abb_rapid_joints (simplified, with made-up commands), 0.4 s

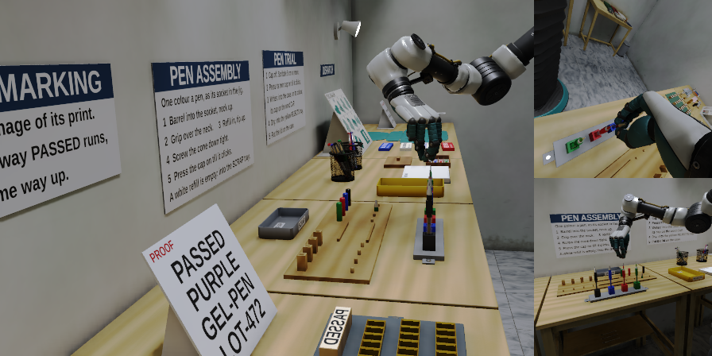R joints 21 42 88 81 -98 -66, 443 -363 183, -1 6 -100, 25 97 5, 2, tips 14 37 124, 24 54 125, 6 54 124, -10 43 56, -22 42 51. Torso joints 457. Base. Camera 1478 355 394, -62 -76 -20, -77 64 -5
MoveAbsJ [21.3,41.6,88.2,80.5,-97.9,-66.2], v10, fine, tool0;
g_MoveTo 2.1;
Set_thumb [14.3,36.8,123.9];
Set_index [24.1,53.7,125.1];
Set_middle [5.8,54.0,124.4];
Set_ring [-10.3,42.9,56.1];
Set_little [-21.7,41.7,51.3];
Set_torso [456.7];
Set_base [0.0,0.0,0.0];

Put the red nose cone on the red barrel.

MoveAbsJ [22.9,38.8,86.5,78.7,-102.1,-70.4], v40, fine, tool0;
g_MoveTo 0.0;
Set_thumb [14.6,43.8,121.7];
Set_index [23.0,49.6,123.2];
Set_middle [5.6,50.3,122.6];
Set_ring [-10.6,42.4,56.4];
Set_little [-21.1,41.2,51.8];
